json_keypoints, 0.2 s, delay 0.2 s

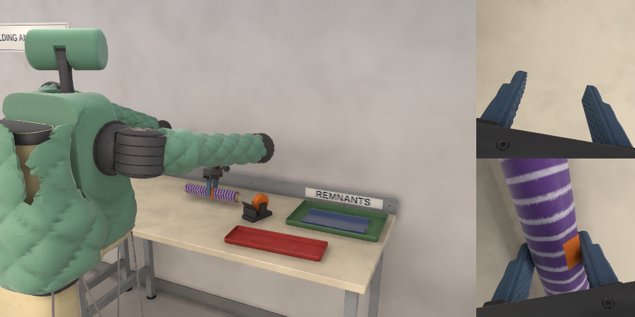R 872 49 46, -17 -1 -98, -98 -3 17, 44. L 823 286 132, 0 0 -100, -100 -1 0, 59. Base. Camera -793 -1036 799, 84 47 -28, 49 -87 -1
{"right": {"points": [893.1, 49.8, 164.5, 903.8, 49.9, 40.7, 840.3, 48.0, 52.0]}, "left": {"points": [823.2, 286.8, 251.9, 783.4, 285.7, 132.1, 862.2, 286.8, 131.8]}, "base": [0.0, 0.0, 0.000]}

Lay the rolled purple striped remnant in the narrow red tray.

{"right": {"points": [808.1, 47.4, 190.2, 825.6, 47.6, 67.6, 764.9, 45.7, 74.1]}, "left": {"points": [822.9, 286.7, 252.3, 783.0, 285.6, 132.4, 861.8, 286.7, 132.1]}}
